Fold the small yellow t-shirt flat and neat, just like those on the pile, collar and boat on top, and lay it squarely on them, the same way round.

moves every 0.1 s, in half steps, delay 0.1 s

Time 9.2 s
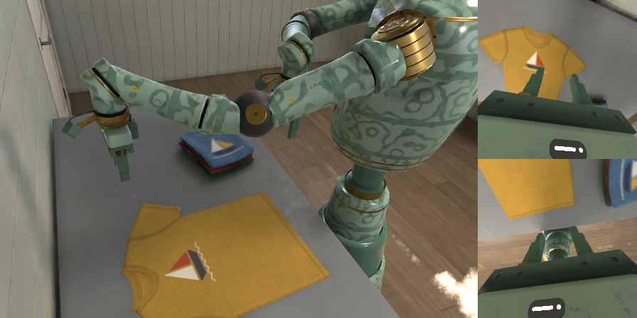C537 R539638464500600500456500590051e553588535 L442638416500600500455500589051e513594410

R502546500e488518501 L500544500e498546498
R502540500e490520501 L500540500500502500500e498544498
R502534500e490522501 L502536500e498542496
R502534502e490522501 L502534500e498542496
R500538502e490524501 L502538500e498544496
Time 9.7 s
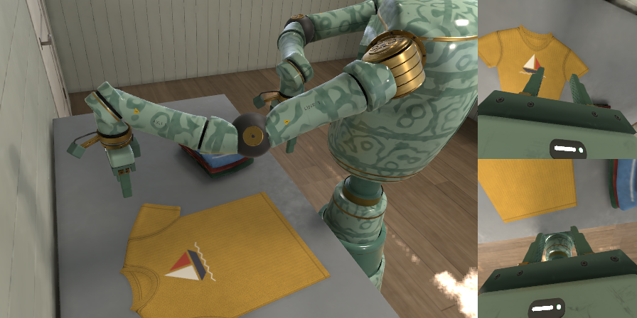C537 R539651464500600500456500590051e550594536 L441651416500600500456500590051e513608410

R500540500500500498500e490526499 L500540500e498544496
R500538500e490526499 L500538500e498544496
R500536500e490526499 L500536502e496544496
R502536500e490526501 L502536502e498544496
R502536500e490526499 L502536500e497542494
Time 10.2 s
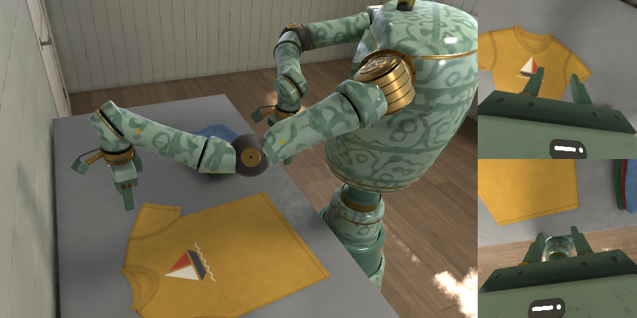C537 R538660464501600500456500590051e548599536 L441660416500600500456500590051e512618409

R502536502e490524499 L502536500e497542494
R502536502e490524499 L502536500500500498500e495542494
R500538500e490528499 L500538500e495544494
R500540500e490530497 L500540500e497546492
R502540500e490528499 L500540500e497548490
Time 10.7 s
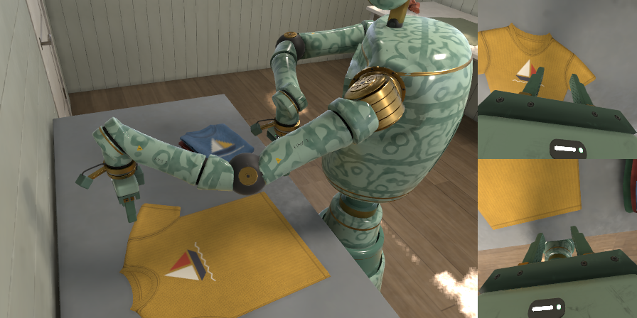C537 R539671464501600500456501590051e545608536 L441672416501600500456500590051e512632407

R502542500e488528497 L502542500e499550488
R502544500e488528497 L502544500e499550488
R500542500e488526497 L500540500e498546486
R500538502e488526497 L500536500e496542484
R502534502e488534499 L502532500e498540480
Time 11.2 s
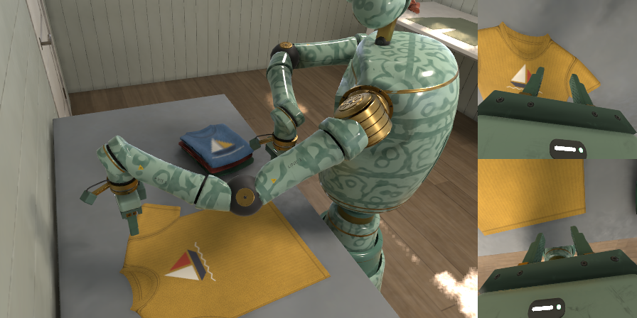C537 R539682464501600500456501590051e542614535 L441682416501600500456500590051e511643404

R502526500e490536501 L502524502500500502500e498532480
R502516500e494526501 L500512500e498516484
Le499502490
hold
hold
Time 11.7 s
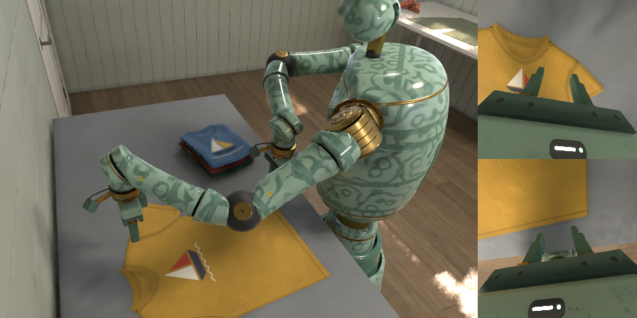C537 R539688464501600500456501590051e540620536 L441687416500600500456500590051e510649400

R500502500
hold
R500504500 L502504500
R500520500e502522498 L502520500
R498536498e504542498 L500538498
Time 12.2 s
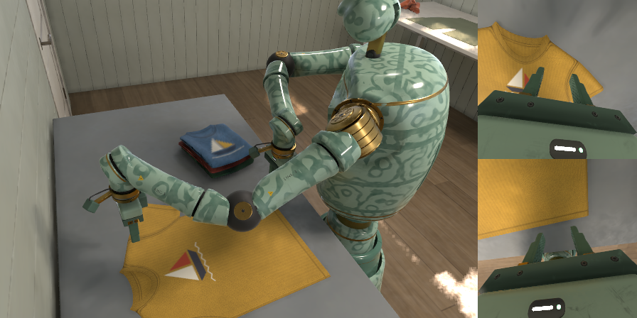C537 R539689464501600500456501590051e540622535 L441688416500600500456500590051e511649400

R498544498e506548497 L498546498
R498544498500498502500e508546497 L498544498
R498544498e508540495 L498544498500498500500
R498544498e509542495 L498544498
R498544498e510540497 L498544500
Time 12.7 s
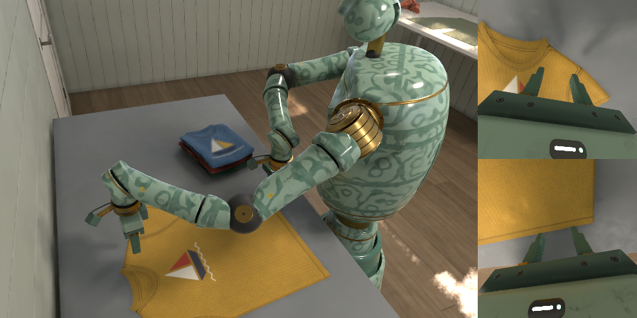C537 R538700464500600500455500589051e542634534 L441700415500600500455500589051e511653403

R498540498e510536497 L500540498
R500522498e506522497 L500524498
R502506500
hold
hold
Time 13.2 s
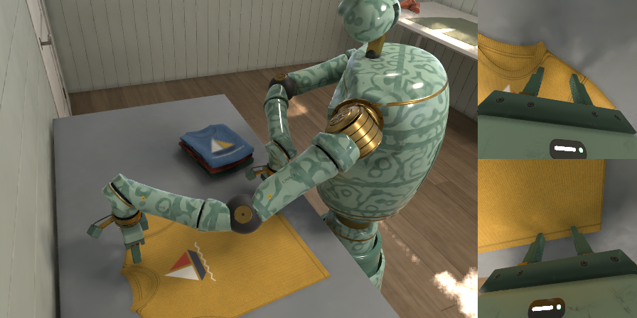C537 R538707463500600500455500589051e544639534 L440707415500600500455500589051e512655404

R500500500
hold
L502498502
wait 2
L500498500
L500500500
R502502500 L500502500
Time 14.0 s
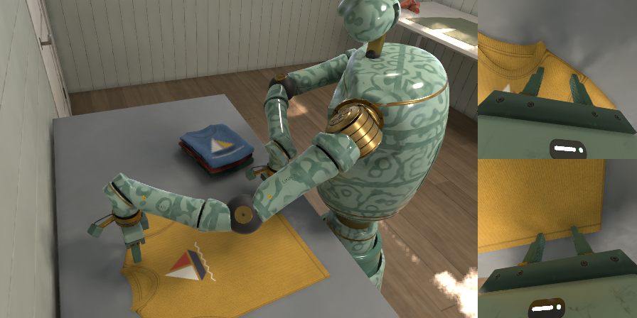C537 R537707463500600500455500589051e544639534 L440707415500600500455500589051e512655403

R502504500 L502506500
R500506500 L502506502
R500506500 L500506502
R500504500 L500504500
R502504500 L500504500
